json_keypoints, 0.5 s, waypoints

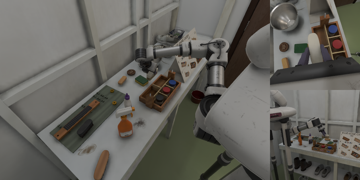R 720 -212 184, 10 -56 -83, -98 -19 1, 37. Base. Camera 205 398 795, 53 -47 -70, -68 -73 -3
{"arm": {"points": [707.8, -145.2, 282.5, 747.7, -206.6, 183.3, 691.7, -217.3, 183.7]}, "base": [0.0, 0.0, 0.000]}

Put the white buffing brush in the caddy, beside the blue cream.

{"arm": {"points": [689.4, -230.7, 236.7, 724.3, -293.4, 137.8, 678.1, -302.2, 138.2]}, "base": [0.1, 0.2, 0.000]}
